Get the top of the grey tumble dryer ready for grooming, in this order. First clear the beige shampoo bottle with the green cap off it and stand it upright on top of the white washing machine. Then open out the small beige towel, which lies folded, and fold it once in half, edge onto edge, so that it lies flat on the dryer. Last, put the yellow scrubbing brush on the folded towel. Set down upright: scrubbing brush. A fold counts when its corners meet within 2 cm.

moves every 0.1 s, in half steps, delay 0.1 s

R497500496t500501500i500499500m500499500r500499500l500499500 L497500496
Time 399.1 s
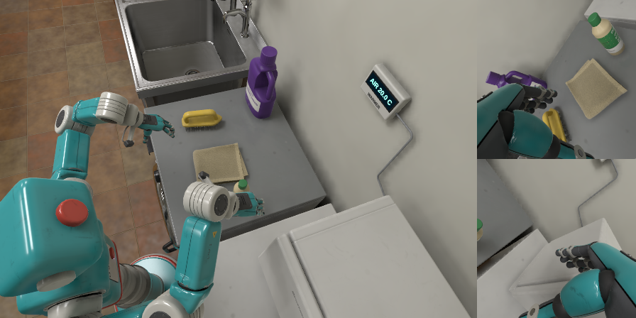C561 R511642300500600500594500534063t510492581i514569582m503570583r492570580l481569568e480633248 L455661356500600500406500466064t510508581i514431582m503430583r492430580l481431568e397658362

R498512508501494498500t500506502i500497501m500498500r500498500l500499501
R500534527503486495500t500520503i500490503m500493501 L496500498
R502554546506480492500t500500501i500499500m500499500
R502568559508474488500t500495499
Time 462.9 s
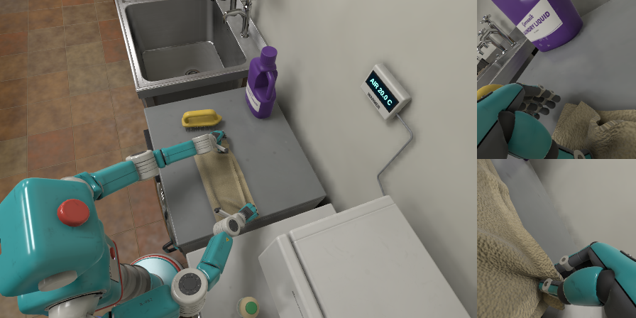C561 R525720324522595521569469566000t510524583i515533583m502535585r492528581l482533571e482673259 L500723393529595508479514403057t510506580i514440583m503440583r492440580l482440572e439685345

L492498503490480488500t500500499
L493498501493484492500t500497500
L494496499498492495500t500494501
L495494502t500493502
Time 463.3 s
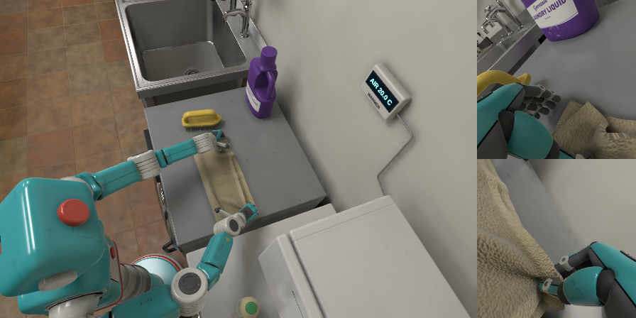C561 R525720324522595521569469566000t510524583i515533583m502535585r492528581l482533571e482673259 L500723395535594506491510401056t510505580i514440583m503440583r492440580l482441572e440684345

L495496502t500494502
L496496500500500500500
L496494500t500497501
hold
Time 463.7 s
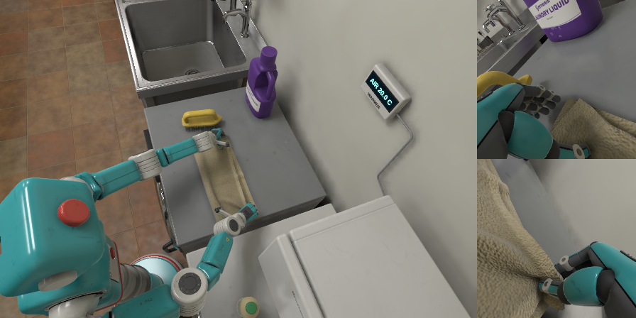C561 R525720324522595521569469566000t510524583i515533583m502535585r492528581l482533571e482673259 L500723396535593506491510401050t510499582i514440583m503440583r492440580l482441572e441683345

L494488495
L494480495t499498500
L488468492t500499500
L484458488
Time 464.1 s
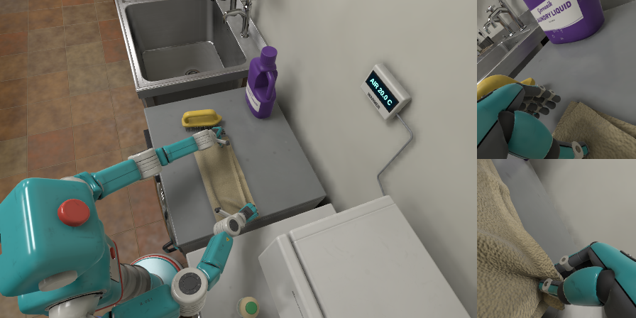C561 R525720324522595521569469566000t510524583i515533583m502535585r492528581l482533571e482673259 L500720396535593506491510401047t510497582i514440583m503440583r492440580l482440572e441682345

L482454482t500501500
L482456482e479500516
L485466486
L488476487
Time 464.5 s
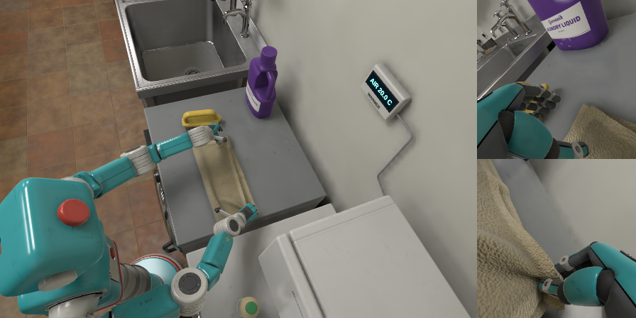C561 R525720324522595521569469566000t510524583i515533583m502535585r492528581l482533571e482672259 L497712394535593507491510401048t510498582i514440583m503440583r492440580l482440572e434685349

L493486492
hold
hold
hold
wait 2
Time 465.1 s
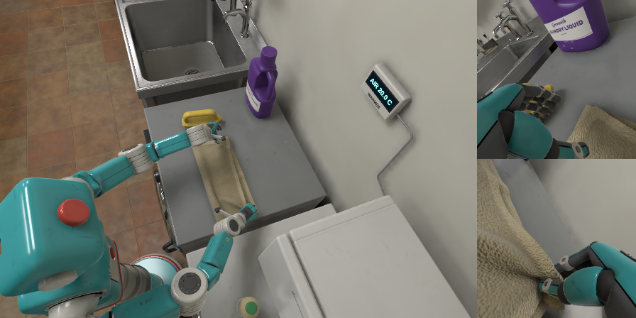C561 R525720324522595521569469566000t510524583i515533583m502535585r492528581l482533571e482673259 L496709393535593506491510401048t510498582i514440583m503440583r492440580l482440572e432685350

R494498495 L496498494
hold
hold
R495498493
hold
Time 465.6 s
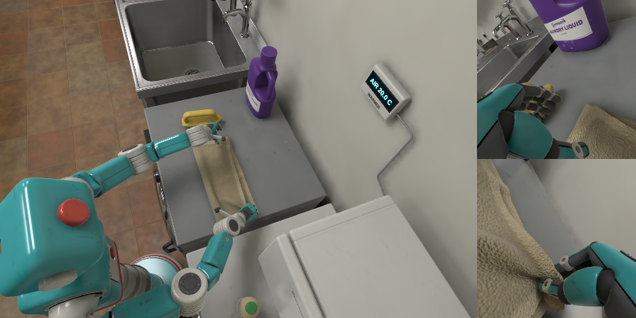C561 R525720324522595521569469566000t510524583i515533583m502535585r492528581l482533571e482673259 L496710393535593506491510401048t510498582i514440583m503440583r492440580l482440572e432685350

Rt503525487l500501501 L496494498t500501500i500499500m500499500r500499500l500498499
Rt502515494i499495498m501497497r498508502l498507502 L493486501502498501500
Rt500494499i500514501m500514499r497522502l499516503 L487478504503494504500
Rt500479499i500523500m500523498r499527501l499523500 L485470508504492504500
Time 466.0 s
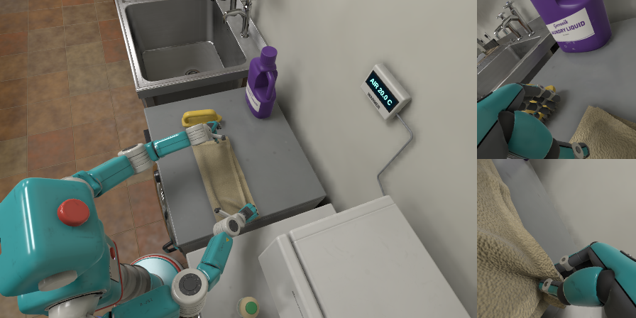C561 R525720323522595521569469566002t510525582i515536583m502537585r490537582l480540574e482672258 L495707394534594508493511401050t510499582i514439583m503439583r492439580l483441572e432684351

Rt500474499i500526499m501524498r501524498l501521498 L483464512507492504500
R496496496t500481499i499518498m501515498r502511498 L480462513507492504500l499497499
R497492496t500492499i499508499r502507498l502506498 L478462513506492505500
R497490496t500498500i499502500l501504499 L477464515506490505500
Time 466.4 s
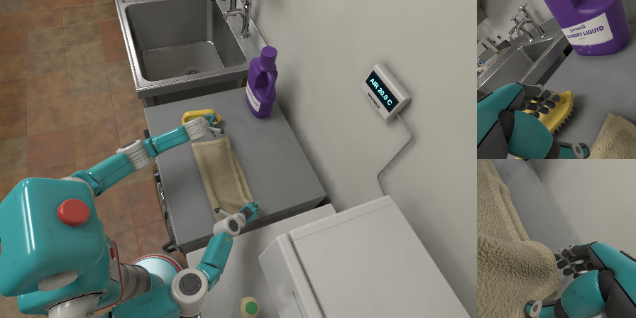C561 R525720323522595521569469566049t510502582i514560583m502560583r491558581l481559572e482672258 L492701397531594513498515401050t510499582i514439583m503439583r492439580l482440571e432682352

R496488496 L475470519506490505500
R496486494 L473476522508490506500
R496484494 L471480523506492505500
R494480495e504482502 L470486525507492504500
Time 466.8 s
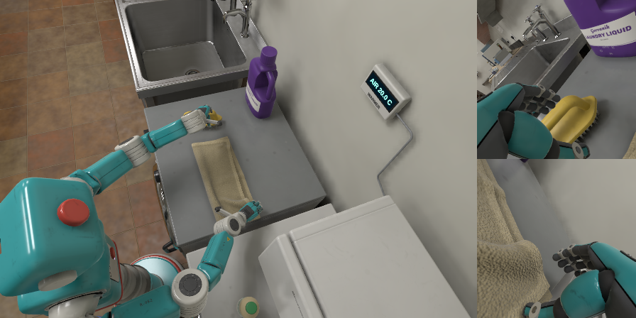C561 R525717323522595521569469566051t510501582i514561583m503561582r492561580l482562571e483671258 L487695403525595520504520402050t510499582i514439583m503439583r492439580l482438571e431679353

R489474495 L467492526507492504500
R484466492 L467496526504492504500
R478460487 L468498524504494504500
R470458485 L471500522505494503500
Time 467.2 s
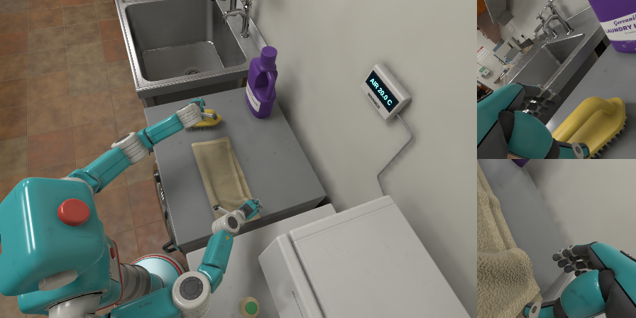C561 R523712323522595521569469566051t510501582i514561583m503561582r492561580l482562571e485666256 L481694409521594525509523403050t510499582i514439583m503439583r492439580l482438571e429678355

R465458485 L474500521505494503500
R469466487 L476500517504496502500
R477476488 L481498511504496502500
L489498504
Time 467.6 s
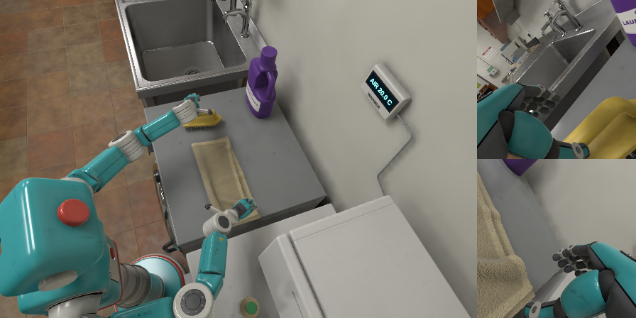C561 R517704321522595522569469566051t510501582i514561583m503561582r492561580l482562571e487661250 L476695414519594528512527404050t510499582i514439583m503439583r492439580l482438571e427678356

R496496496
L497498496
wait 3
R499500497
hold
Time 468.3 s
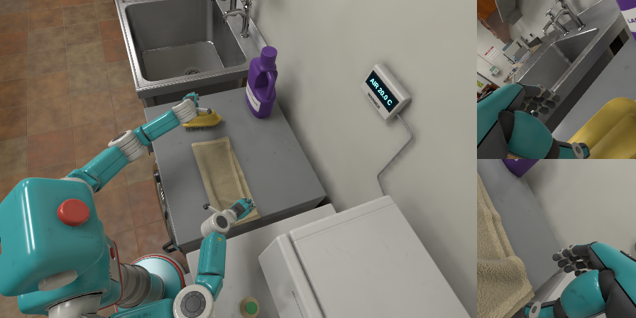C561 R517703320522595521569469566051t510501582i514561583m503561582r492561580l482562571e487660249 L475694415518594529513527405050t510499582i514439583m503439583r492439580l482438571e427677356

hold
hold
R490478479498506504500 L502500483503510504500t500499500i500501500m500501500r500501500l500501500
R483456462495512506500 L506500470506520505500
R476436445493518510500 L512498459508528506500
